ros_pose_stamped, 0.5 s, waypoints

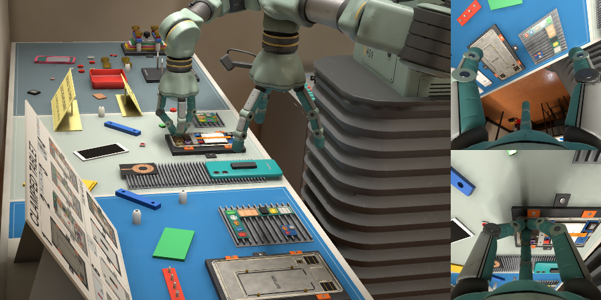R 485 -234 32, -1 3 -100, -88 48 2, 3, tips 0 -9 145, 9 5 145, -8 5 145. L 410 262 221, 0 0 -100, 0 -100 0, 142, tips 0 82 147, 71 -41 147, -71 -41 147. Base. Camera 786 1410 696, -23 -89 -39, -97 22 6
right_pose: {position: {x: 0.4846, y: -0.2341, z: 0.0322}, orientation: {x: -0.510, y: 0.860, z: 0.016, w: 0.006}}
right_gripper: {position: 0.0032}
right_thumb: {thumb_x: 0.0000, thumb_y: -0.0093, thumb_z: 0.1445}
right_index: {index_x: 0.0088, index_y: 0.0053, index_z: 0.1451}
right_middle: {middle_x: -0.0080, middle_y: 0.0047, middle_z: 0.1446}
left_pose: {position: {x: 0.4096, y: 0.2617, z: 0.2208}, orientation: {x: -1.000, y: 0.000, z: 0.001, w: 0.000}}
left_gripper: {position: 0.1421}
left_thumb: {thumb_x: 0.0000, thumb_y: 0.0820, thumb_z: 0.1466}
left_index: {index_x: 0.0711, index_y: -0.0411, index_z: 0.1465}
left_middle: {middle_x: -0.0711, middle_y: -0.0411, middle_z: 0.1465}
base: {forward: 0.0000, left: 0.0000, turn_left: 0.000}

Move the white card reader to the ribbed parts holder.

right_pose: {position: {x: 0.4856, y: -0.2345, z: 0.0545}, orientation: {x: -0.510, y: 0.860, z: 0.016, w: 0.008}}
right_gripper: {position: 0.0000}
right_thumb: {thumb_x: 0.0000, thumb_y: 0.0016, thumb_z: 0.1376}
right_index: {index_x: -0.0081, index_y: -0.0049, index_z: 0.1331}
right_middle: {middle_x: 0.0081, middle_y: -0.0043, middle_z: 0.1335}
left_pose: {position: {x: 0.4091, y: 0.2619, z: 0.2211}, orientation: {x: -1.000, y: 0.000, z: 0.001, w: 0.000}}
